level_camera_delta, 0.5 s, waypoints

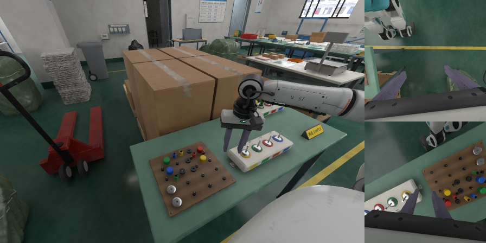R 199 418 389, 1 100 1, -99 1 14, 44. L -479 247 0, 0 100 0, -82 0 -58, 128. Base. Camera 528, 0 59 81, 100 0 0

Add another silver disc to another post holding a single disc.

R330535421500515501500 L500500500 B500500500
